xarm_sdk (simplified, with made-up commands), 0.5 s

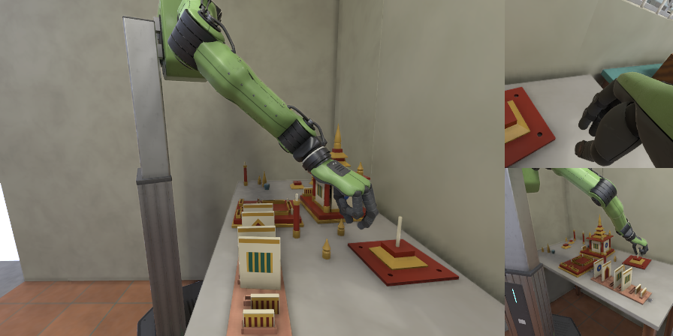R 260 -628 147, 22 -4 -97, 21 -97 9, 15, tips 15 32 125, 23 62 125, 6 62 125, -10 40 66. Base. Camera -130 -950 354, 41 89 -19, 90 -43 -3
arm.set_servo_cartesian([260.3, -628.4, 147.4, 174.9, -11.8, 13.2])
arm.set_gripper_position(134)
arm.move_thumb(15.4, 31.8, 124.7)
arm.move_index(23.4, 61.9, 125.5)
arm.move_middle(5.9, 61.9, 125.2)
arm.move_ring(-10.1, 40.4, 65.6)
base.move(0.0, 0.0, 0.0)

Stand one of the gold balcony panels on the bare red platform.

arm.set_servo_cartesian([257.9, -628.9, 147.4, 174.8, -12.0, 13.3])
arm.set_gripper_position(136)
arm.move_thumb(15.4, 31.6, 124.7)
arm.move_index(23.4, 62.1, 125.5)
arm.move_middle(5.9, 62.1, 125.3)
arm.move_ring(-10.0, 40.4, 65.7)
base.move(-0.2, 0.0, -14.8)
